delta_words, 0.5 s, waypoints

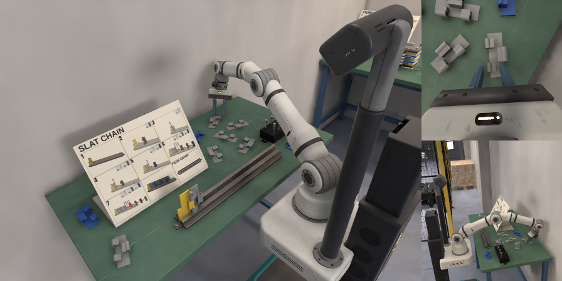R -5 747 1280, -13 90 -42, -96 0 29, 36. Base. Camera 782, -4 58 81, 100 6 0

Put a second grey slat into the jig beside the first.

R left 15 up 44 near 16 tipaway 20 tipright 6 B500500500
